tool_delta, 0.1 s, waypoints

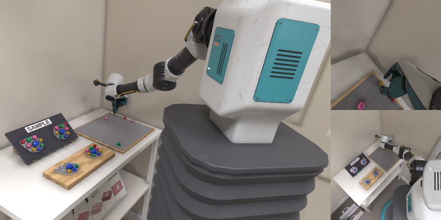R -198 548 1223, 0 100 0, 12 0 99, 11, tips 15 29 124, 16 65 126, 6 43 75, -10 40 67, -21 39 60. Base. Camera 591, 6 38 92, 99 -15 0

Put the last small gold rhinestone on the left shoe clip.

R500500508500500500499t500500500i500500500m500500500r500500500l500500500 B500500501
